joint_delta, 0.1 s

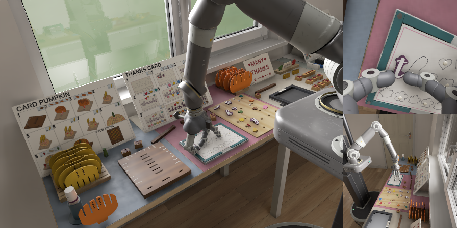R joints -47 48 -19 117 26 24 65, 464 217 17, 2 -6 -100, 38 -92 6, 12, tips 0 -20 158, 30 110 168, 0 16 160, -30 109 169. Torso joints 782. Base. Camera -277 681 701, 78 -37 -51, -48 -87 -10

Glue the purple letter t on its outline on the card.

R502500501500501498499488t500502499i500502498m500496498r500504497 B500500500
